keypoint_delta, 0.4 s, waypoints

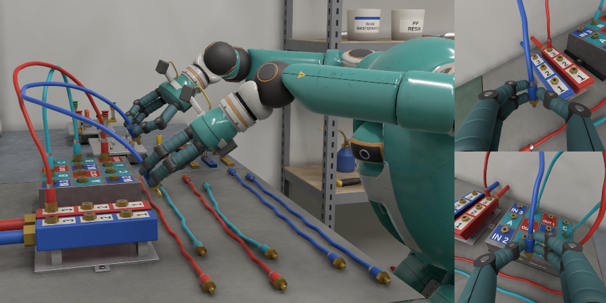R -189 215 1285, -74 58 -33, -55 -24 80, 8, tips 0 -13 144, 12 12 146, -12 11 146. L -114 234 953, -80 59 -2, 18 28 94, 9, tips 0 17 143, 12 -10 145, -12 -7 145. Base. Camera 395, 0 20 98, 100 0 0

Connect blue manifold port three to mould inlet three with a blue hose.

R445533446477443477487452467t500532481i500475487m500473486 L427535501468439513473449528t500470483i500525486m500525486 B500500500
